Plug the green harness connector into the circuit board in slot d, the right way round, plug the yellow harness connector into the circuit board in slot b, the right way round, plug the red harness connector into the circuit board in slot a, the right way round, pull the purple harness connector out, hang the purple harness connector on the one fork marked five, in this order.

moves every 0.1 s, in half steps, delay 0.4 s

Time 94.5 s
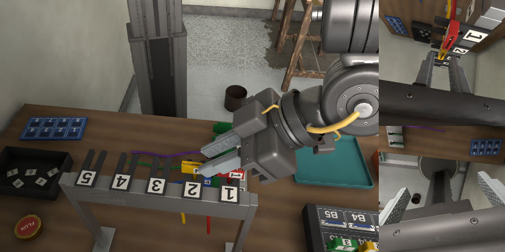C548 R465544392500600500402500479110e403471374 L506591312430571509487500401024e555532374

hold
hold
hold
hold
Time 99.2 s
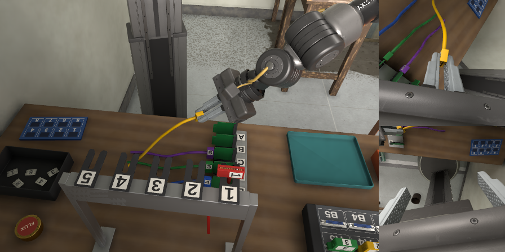C548 R465544392500600500402500479110e403470374 L507631373429570508474464589009e606561400

L517566505489510501500
L516560502
L513550499
L508538500
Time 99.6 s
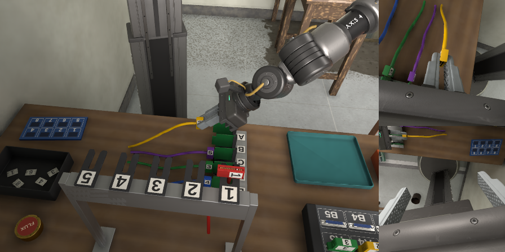C548 R465544392500600500402500479110e403470374 L508644378429570508508496600009e606567403

L506524502
L504516501
hold
hold
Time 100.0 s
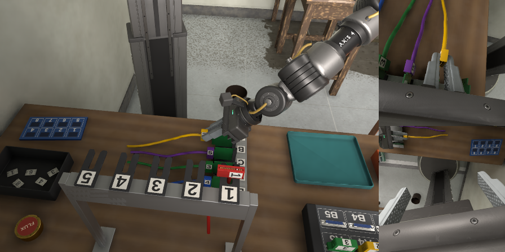C548 R465544392500600500402500479110e403470374 L511657379429570508512501599009e604573405

hold
hold
hold
L498500499
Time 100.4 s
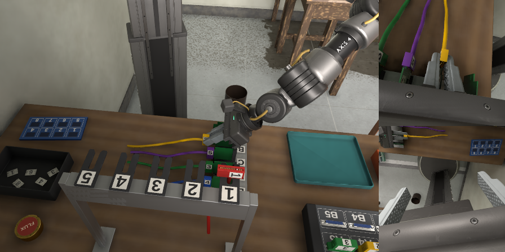C548 R465544392500600500402500479110e403470374 L512660379429570508512501599009e603575405

L499500498
hold
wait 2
L503500503501500498500
L507498504
